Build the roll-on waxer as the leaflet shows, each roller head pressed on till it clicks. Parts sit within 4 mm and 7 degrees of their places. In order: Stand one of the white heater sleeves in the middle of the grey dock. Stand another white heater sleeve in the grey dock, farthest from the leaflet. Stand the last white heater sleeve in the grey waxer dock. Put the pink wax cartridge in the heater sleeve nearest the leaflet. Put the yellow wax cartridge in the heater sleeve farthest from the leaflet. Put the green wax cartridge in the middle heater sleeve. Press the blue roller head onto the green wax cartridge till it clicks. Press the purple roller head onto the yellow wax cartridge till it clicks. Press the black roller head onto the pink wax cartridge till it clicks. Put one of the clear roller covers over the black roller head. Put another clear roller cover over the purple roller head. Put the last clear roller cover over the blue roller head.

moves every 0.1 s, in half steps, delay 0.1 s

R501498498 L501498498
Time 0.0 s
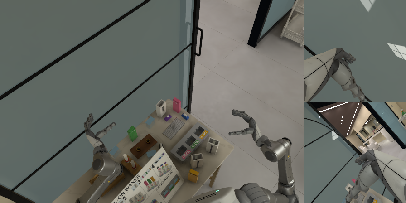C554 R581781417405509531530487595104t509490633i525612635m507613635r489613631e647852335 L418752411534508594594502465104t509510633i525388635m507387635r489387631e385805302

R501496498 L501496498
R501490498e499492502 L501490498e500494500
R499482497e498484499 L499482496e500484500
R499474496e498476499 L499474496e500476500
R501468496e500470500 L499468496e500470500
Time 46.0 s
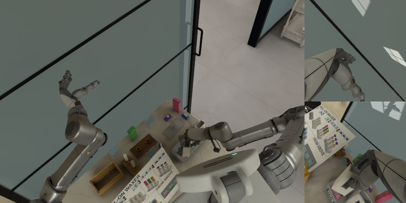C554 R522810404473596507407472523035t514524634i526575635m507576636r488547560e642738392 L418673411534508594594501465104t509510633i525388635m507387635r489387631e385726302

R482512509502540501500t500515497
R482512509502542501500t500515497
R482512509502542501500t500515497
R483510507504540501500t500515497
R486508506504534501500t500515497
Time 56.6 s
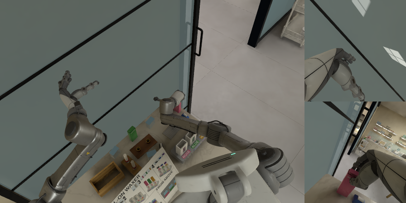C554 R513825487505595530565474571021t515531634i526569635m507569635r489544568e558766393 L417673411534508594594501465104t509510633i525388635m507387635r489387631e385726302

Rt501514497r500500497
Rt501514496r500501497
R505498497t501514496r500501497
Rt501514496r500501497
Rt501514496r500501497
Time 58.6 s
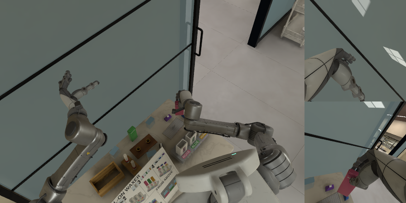C554 R515787454481595525496474597021t515531634i526569635m507568635r489547560e606769390 L418673411534508593594501465104t509510633i525388635m507387635r489387631e385727302

R504480420498460499500t501514496e560484487
R505488418498460499500t501514496e557484486
R505494418497460501500t501514496e557482486
R505502418497460501500t501514496e557482484
R504506420497460501500t501514496e553480485
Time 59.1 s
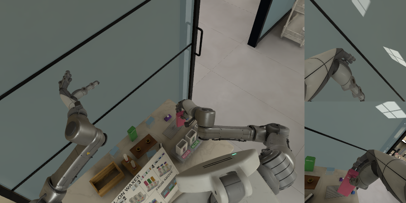C554 R516783433474595516463475589021t515531634i526569635m507568635r489547560e622765387 L418673411534508593594501465104t509510633i525388635m507387635r489387631e385727302

R504510420497460501500t500514496e549478484
R504516420497460501500t500514496e547478485
R504516428497464501500t500514496
R503514442498470499500t500514496
R502508459498480499500t500514496
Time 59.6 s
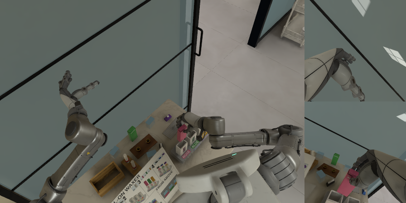C554 R516787413470595505435476572021t515531634i526569635m507568635r489547560e634760382 L418673411534508594594501465104t509510633i525388635m507387635r489387631e385727302

R501506477497488501500t500514496
R501502490t500514496
R501500496500498500500t500514496
Rt500514496
Rt500514496i499493498
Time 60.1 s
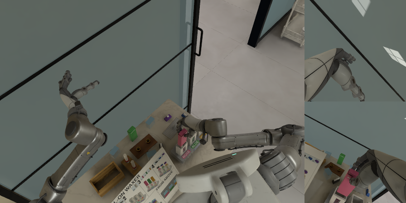C554 R516788409470595502430476567021t515531634i526569635m507568635r489547560e637758381 L418673411534508594594501465104t509510633i525388635m507387635r489387631e385727302

Rt500514496
Rt500514496
Rt500514496
R499498497t500514496
Rt500514496
Rt500514496
Rt500514496
Rt500514496
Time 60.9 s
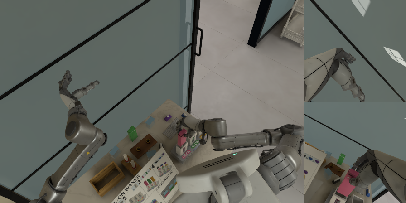C554 R516788409470595502430476567021t515531634i526569635m507568635r489547560e636759381 L418673411534508594594501465104t509510633i525388635m507387635r489387631e385727302

Rt500514496
R501504496500502500500t500514496
R499510496501506498500t500514496
R499514496501508498500t500514496
R499514496501508498500t500514496
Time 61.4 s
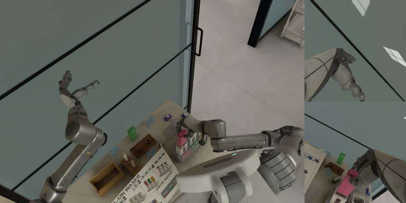C554 R516790409471596503432477569021t515531634i526569635m507568635r489547560e636760380 L418673411534508594594501465104t509510633i525388635m507387635r489387631e385727302

R499518496t500514496
R501524498t500514496
R503532499t499514496
R503542499t499514496
R501560496t499514496
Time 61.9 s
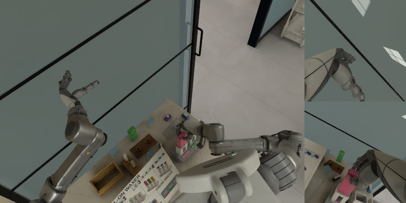C554 R515796409471596504433477571021t515531634i526569635m507568635r489547560e634765377 L418673411534508594594501465104t509510633i525388635m507387635r489387631e385726302

R501578498t499514496e494526471
R503582499t499514496
R503578499t499514496
R503560499t499514496
R503542497t499514496
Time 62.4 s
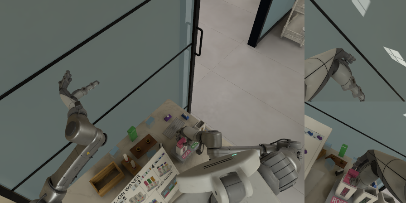C554 R515815409471596504433477571021t515531634i526569635m507568635r489547560e633771369 L418673411534508594594501465104t509510633i525388635m507387635r489387631e385727302

R501522498t499514496
R501508498t499514496
Rt499514496
Rt499514496
Rt499510498i499494499m500496499
Rt500503499i500498499m500498499
Rt500499500i500501500m500501500
hold
Rt500499500
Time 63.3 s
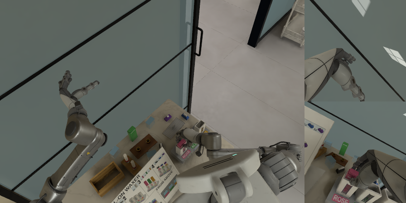C554 R516818409471596504433477571023t515531634i526570636m507570635r489547560e633773367 L418673411534508594594501465104t509510633i525388635m507387635r489387631e385727302

Rt500498500i500501500m500501500
Rt499496501i500503500m500503500
Rt499493501i500506500m500506500r500499503
Rt499491501i500504500m500504500r500499506
Rt498490501r500499506
Rt498490501r500499506
Rr500499505
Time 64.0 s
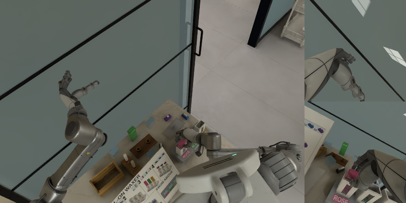C554 R515818409471596504433477571031t515528633i526576636m507576635r489545565e633773367 L418673411534508594594501465104t509510633i525388635m507387635r489387631e385727302

Rt498491501r500499504
Rr500499502
hold
R503502499t498489501i500502500m500503500
R503476499t498487501i500504500m500504500
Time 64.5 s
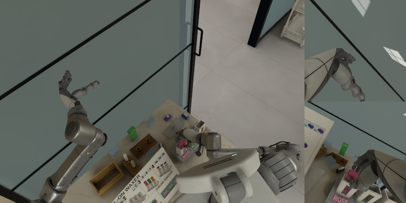C554 R515818409471596504433477571034t515526633i526576636m507576635r489544571e632773367 L418673411534508594594501465104t509510633i525388635m507387635r489387631e385727302

R503444499500496500500t500498500
R503432499500482500500t501505500
R500434500500470500500
R502438501500462500500t501504500
R502438501500460500500
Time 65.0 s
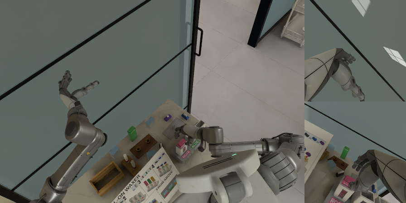C554 R515806409471596501426477563043t514520634i526580636m507580635r489544571e636764376 L418673411534508594594501465104t509510633i525388635m507387635r489387631e385727302

R502438501498460499500e514386584
R500438500498460499500e504380581
R501438498498460499500e498376575
R501438496498462499500e492374567
R503438490500462500500e485368560
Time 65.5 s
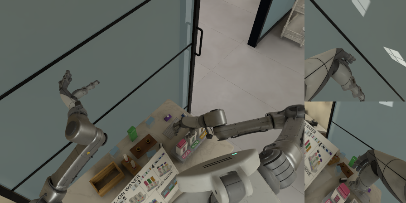C554 R515791408473596491408478533042t514522634i526580636m507580635r489544571e639736396 L418673411534508594594502465104t509510633i525388635m507387635r489387631e385726302

R504440487500460500500e479364554
R508450475498460499500
R509462463498462499500
R510484455500462500500
R512508449501462498500
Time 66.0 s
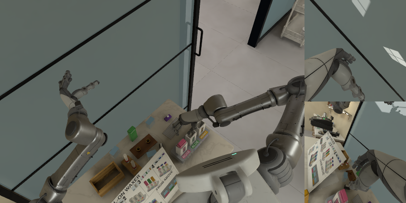C554 R517778403478596482403478500042t514522634i526580636m507580635r489544571e635705407 L418673411534508594594501466104t509510633i525388635m507387635r489387631e385727302

R511526451499462497500
R509536452499460497500
R508540454501460498500
R509542457500460500500
R508542461500460500500
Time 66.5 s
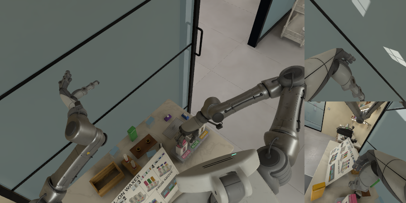C554 R520784391486596477408478466042t514522634i526580636m507580635r489544571e626700413 L418673411534508594594501465104t509510633i525388635m507387635r489387631e385727302

R508544461501460498500
R508544461501462498500
R506544462501462498500
R506544462501462498500
R507544463500462500500
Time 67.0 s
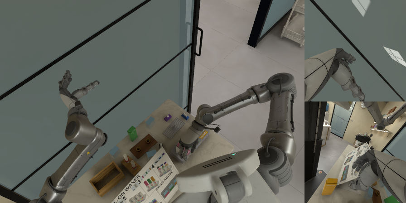C554 R522796381495596473426479436042t514522634i526580636m507580635r489544571e618713416 L418673411534509594594501465104t509510633i525388635m507387635r489387631e385726302

R508544461500462500500e451536510
R510542461501464498500
R508534469503470499500
R505526476500476500500
R503516484500484500500
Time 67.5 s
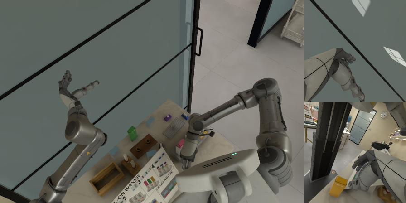C554 R524807372504596473450479416042t514522634i526580636m507580635r489544571e607722418 L418673411534508594594501465104t509510633i525388635m507387635r489387631e385726302

R503506490
hold
hold
hold
R513518493t500501500i500499500
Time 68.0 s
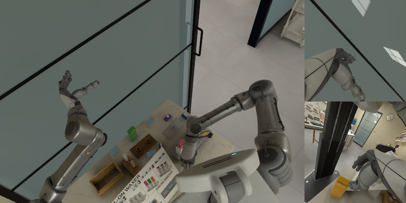C554 R525810370506596474456479413042t514522634i526580636m507580635r489544571e604724418 L418673411534508594594501465104t509510633i525388635m507387635r489387631e385726302

R523540488500498500500t500505499i500496499m500497499
R526554485t500502500i500498500m500498500
R521554488t500502500i500498500m500499500
R513548493t500507499i499496500m500497500r500500499e492526493
R505536497t500502500i500499500m500499500r500500501
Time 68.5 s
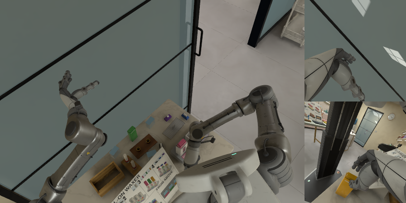C554 R529821368507596473457479412036t514525634i526577636m507578635r489544571e606731415 L418673411534508594594501465104t509510633i525388635m507387635r489387631e385726302

R501520498t500499500r500500501
hold
hold
hold
Rt500501500i500498500m500499500
R503498499t501504500i500495500m500495500
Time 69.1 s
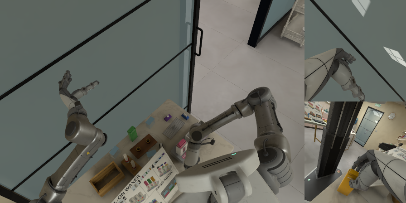C554 R529825368507596474457479412035t514525634i526576635m507576635r489544572e604733415 L418673411534508594594501465104t509510633i525388635m507387635r489387631e385726302

Ri500495500
Rt501504500i500495500m500495500
Rt501503500i500495500m500495500
Rt501503500i500494500m500495500
Rt500499500i500499500m500495500
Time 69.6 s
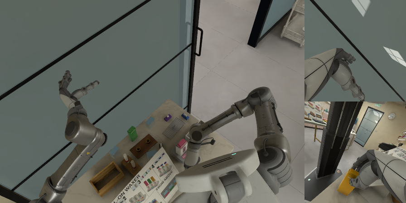C554 R529825368507596474457479412023t515529634i526569636m507569635r489544572e605733415 L418673411534508594594501465104t509510633i525388635m507387635r489387631e385726302

Rt500502499i499498499m500499499
Rt501509498i499496498m500498498r500500498
Rt501515497i499493498m500496498r500500497
Rt501516496i499493498m500494498r500500497
Rt501514496r500500497
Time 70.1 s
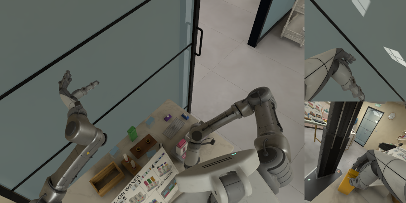C554 R529825368507596474457479412021t515531634i526568635m507568635r489544569e605733415 L418673411534508594594501465104t509510633i525388635m507387635r489387631e385726302

Rt501514497i499492498r500500497
Rt501513497r500500497
Rt501514497r500500497
R501494498t501514496r500501497
R503472499500504500500t501514496m499494498r500501497
R503446503500512500500t501514496r500501497
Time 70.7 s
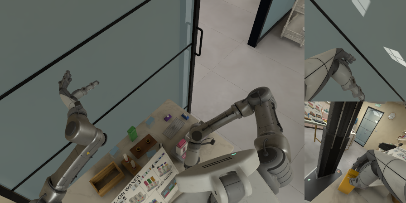C554 R529824368507596474457479412021t515531634i526567635m507568635r489544564e605733415 L418673411534508594594501465104t509510633i525388635m507387635r489387631e385726302

R505436510500524500500t501514496r500501498
R509436519500534500500t501514496r500501498
R512440529500538500500t501514496r500502499e559446493
R512444535500540500500t501514496
R511450539500540500500t501514496
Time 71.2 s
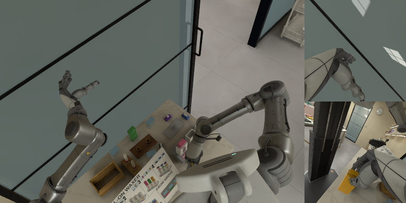C554 R530810372501596473438480424021t515531634i526567635m507567635r489546560e617721414 L418673411534508594594502465104t509510633i525388635m507387635r489387631e385726302

R513450540500540500500t501514496
R512452542500540500500t501514496
R512452543500540500500t501514496
R514454544500540500500t501514496
R514458544500538500500t501514496e533452481
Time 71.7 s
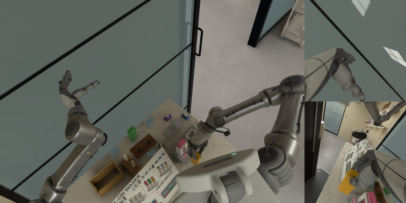C554 R533797384492596475415480452021t515530634i526567635m507567635r489547560e631708409 L418673411534508594594501465104t509510633i525388635m507387635r489387631e385726302

R514462548503538499500t501514496e533452481
R513464552503540499500t501514496e529456480
R515470553500540500500t501514496
R514474555500540500500t501514496
R516482557500540500500t500514496
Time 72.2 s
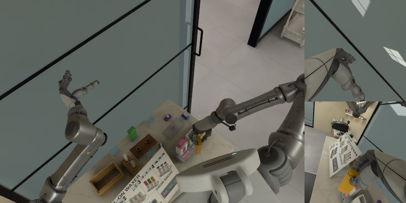C554 R536787398484597480403481485021t515530634i526567635m507567635r489547560e641696403 L418673411534508594594502465104t509510633i525388635m507387635r489387631e385726302

R516484557502540501500t500514496
R516488557502540501500t500514496
R515494559500540500500t500514496
R514500561500540500500t500514496
R514502561503540499500t500514496
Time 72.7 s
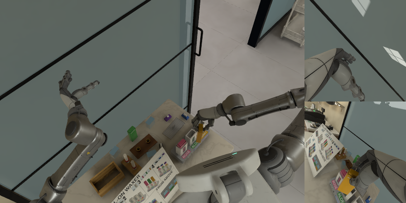C554 R540784414479597486404482520021t515530634i526567635m507567635r489547560e650699395 L418673411534508593594502465104t509510633i525388635m507387635r489387631e385726302

R514506561503540499500t500514496
R514510561502540501500t500514496
R515512559502542501500t500514496
R514514557503540499500t500514496
R512512548503534499500t500514496
